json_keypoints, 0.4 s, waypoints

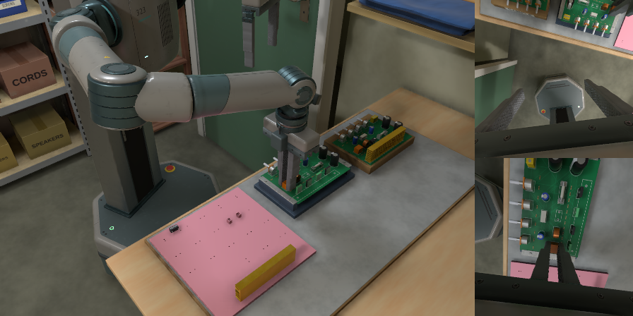R 654 -237 65, 0 0 -100, 93 -38 0, 14. L 471 -2 265, 0 0 -100, 0 -100 0, 128. Base. Camera 910 -940 753, -37 67 -64, 88 47 -2
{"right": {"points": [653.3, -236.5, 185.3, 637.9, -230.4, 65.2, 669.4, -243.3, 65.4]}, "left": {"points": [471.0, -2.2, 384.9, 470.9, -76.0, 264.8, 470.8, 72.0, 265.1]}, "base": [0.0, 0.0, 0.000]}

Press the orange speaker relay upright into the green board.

{"right": {"points": [653.1, -236.4, 169.8, 643.8, -233.0, 49.8, 662.3, -240.6, 49.8]}, "left": {"points": [471.5, -2.4, 384.7, 471.3, -76.1, 264.6, 471.3, 71.9, 264.9]}}
